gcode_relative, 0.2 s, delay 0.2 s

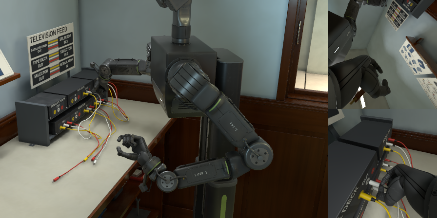R 307 -773 140, 63 0 -78, -47 -80 -38, 0, tips 14 30 90, 16 45 92, 6 36 59, -8 34 53, -18 33 48. L 286 155 291, 91 3 41, 17 89 -43, 11, tips 14 -23 91, 14 -56 92, 6 -37 63, -8 -34 56, -18 -33 50. Base. Camera 421 1407 892, -21 -91 -36, -98 21 3

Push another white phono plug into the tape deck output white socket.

T1 G91 G1 X2.5 Y-1.3 Z0.8 A0.0 B0.0 C0.0 S0.5
T1 M100 (thumb) 0.7 4.0 -3.5
T1 M100 (index) 1.1 -3.9 -3.9
T1 M100 (middle) 0.0 0.0 -1.5
T1 M100 (ring) 0.1 -0.1 -1.0
T1 M100 (little) -0.5 0.0 -1.3
T2 G91 G1 X-0.4 Y-0.2 Z0.1
